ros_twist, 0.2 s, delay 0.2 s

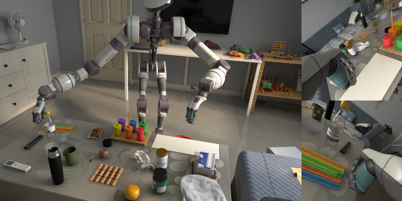R 522 -907 41, 8 -1 -100, 96 -26 8, 0, tips 24 44 133, 27 72 136, 9 54 93. L 799 209 219, 0 0 -100, -77 64 0, 21, tips 21 -37 153, 30 -79 155, 6 -79 155. Camera 2145 -167 967, -91 7 -41, 6 100 3

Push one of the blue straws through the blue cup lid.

right_twist: {linear: {x: 0.001, y: 0.001, z: -0.002}, angular: {x: 0.00, y: 0.00, z: 0.00}}
right_gripper: {position: 0.000}
right_thumb: {thumb_x: 0.000, thumb_y: 0.000, thumb_z: 0.000}
right_index: {index_x: 0.000, index_y: 0.000, index_z: 0.000}
right_middle: {middle_x: 0.000, middle_y: 0.000, middle_z: 0.000}
left_twist: {linear: {x: 0.000, y: 0.000, z: 0.000}, angular: {x: 0.00, y: 0.00, z: 0.00}}
left_gripper: {position: 0.022}
left_thumb: {thumb_x: 0.000, thumb_y: 0.000, thumb_z: 0.000}
left_index: {index_x: 0.000, index_y: 0.000, index_z: 0.000}
left_middle: {middle_x: 0.000, middle_y: 0.000, middle_z: 0.000}
